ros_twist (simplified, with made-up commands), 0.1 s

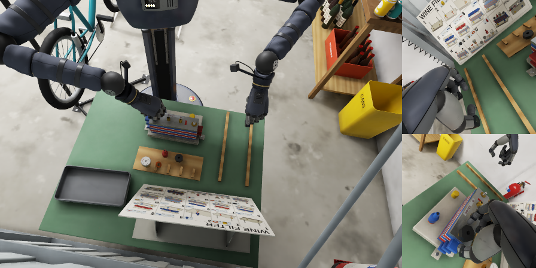R 401 -84 929, 0 -1 -100, 24 97 -1, 28, tips 15 17 124, 15 77 125, 6 44 74, -10 40 66, -21 39 59. L 490 262 952, 0 0 -100, -94 34 0, 17, tips 17 -24 106, 17 -69 107, 6 -43 74, -9 -40 66, -22 -39 59. Camera 892 -66 1751, -41 16 -90, 21 97 8

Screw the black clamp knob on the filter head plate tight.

right_twist: {linear: {x: 0.001, y: 0.002, z: 0.003}, angular: {x: 0.02, y: 0.00, z: 1.17}}
right_gripper: {position: 0.028}
right_thumb: {thumb_x: 0.000, thumb_y: 0.000, thumb_z: 0.000}
right_index: {index_x: 0.000, index_y: 0.000, index_z: 0.000}
right_middle: {middle_x: 0.000, middle_y: 0.000, middle_z: 0.000}
right_ring: {ring_x: 0.000, ring_y: 0.000, ring_z: 0.000}
right_little: {little_x: 0.000, little_y: 0.000, little_z: 0.000}
left_twist: {linear: {x: 0.000, y: 0.000, z: 0.000}, angular: {x: 0.00, y: 0.00, z: 0.00}}
left_gripper: {position: 0.018}
left_thumb: {thumb_x: 0.000, thumb_y: 0.000, thumb_z: 0.000}
left_index: {index_x: 0.000, index_y: 0.000, index_z: 0.000}
left_middle: {middle_x: 0.000, middle_y: 0.000, middle_z: 0.000}
left_ring: {ring_x: 0.000, ring_y: 0.000, ring_z: 0.000}
left_little: {little_x: 0.000, little_y: 0.000, little_z: 0.000}
